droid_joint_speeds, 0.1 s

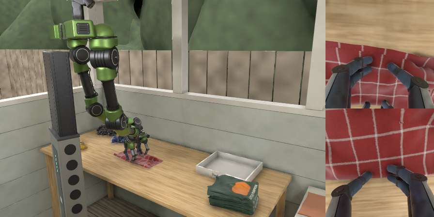R joints -43 7 61 44 -57 93, 341 106 821, 0 0 -100, 31 -95 0, 31, tips 0 -25 146, 12 24 147, -12 23 147. L joints -1 4 64 44 -61 89, 469 149 820, 0 0 -100, 31 -95 0, 31, tips 0 25 145, 12 -24 146, -12 -24 146. Torso joints 835. Base. Camera -422 -1566 1659, 52 82 -25, 84 -54 -2

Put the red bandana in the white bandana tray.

[-0.01, 0.02, -0.06, 0.02, 0.03, -0.03, 0.76, 0.000, 0.000, 0.000, 0.000, 0.000, 0.000, 0.000, 0.000, 0.000, 0.00, 0.02, -0.04, 0.01, 0.02, -0.02, 0.75, 0.000, 0.000, 0.000, 0.000, 0.000, 0.000, 0.000, 0.000, 0.000, 0.000, 0.000, 0.000, 0.00]
